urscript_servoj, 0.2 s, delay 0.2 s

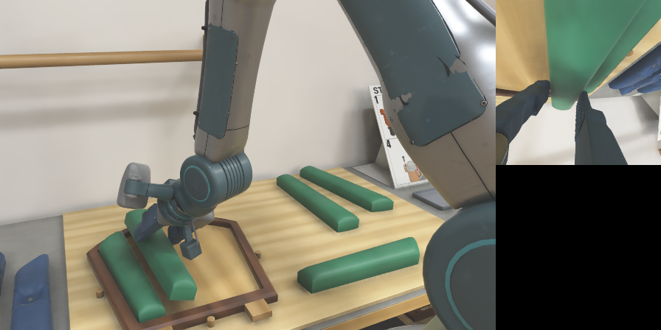R joints -37 32 135 -5 -38 29, 469 353 84, 57 51 -64, -37 86 36, 47. Torso joints 129. Base. Camera -205 245 446, 94 -11 -34, -11 -99 0
servoj([-0.6530, 0.5539, 2.3610, -0.0950, -0.6549, 0.5079])
rq_move(121)
set_torso([0.129])
set_base([0.000, 0.000, 0.0000])

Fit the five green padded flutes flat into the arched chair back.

servoj([-0.6541, 0.5676, 2.3603, -0.0866, -0.6697, 0.5095])
rq_move(149)
set_base([0.000, 0.000, 0.0002])
